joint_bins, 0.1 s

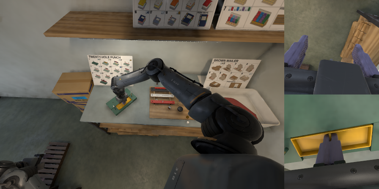R joints 81 30 -119 64 -56 6 -41, 566 -288 36, 1 0 -100, -18 -98 0, 3. L joints 34 6 -3 74 20 -110 15, 604 303 151, 0 0 -100, 58 -82 0, 94. Torso joints 572. Base. Camera 200 -57 811, 30 -44 -85, -82 -57 0

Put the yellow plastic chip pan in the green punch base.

127 127 128 126 129 128 127 0 128 128 128 128 128 128 128 255 128 128 128 128
